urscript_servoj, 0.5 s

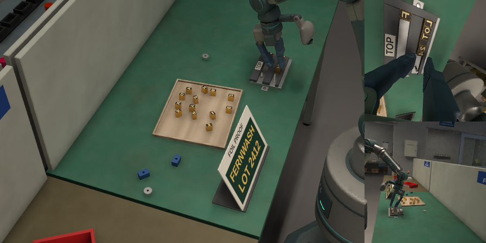R joints 53 25 105 -9 65 -116, 279 -389 63, -27 11 -96, -89 35 29, 22. Torso joints 39. Base. Camera 547 1064 1225, 3 -71 -70, -100 -2 -3
servoj([0.9224, 0.4411, 1.8348, -0.1646, 1.1266, -2.0288])
rq_move(193)
set_torso([0.039])
set_base([0.000, 0.000, 0.0000])

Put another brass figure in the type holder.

servoj([0.7345, 0.4316, 1.7874, -0.0275, 1.2198, -1.6710])
set_base([0.000, 0.000, 0.0001])
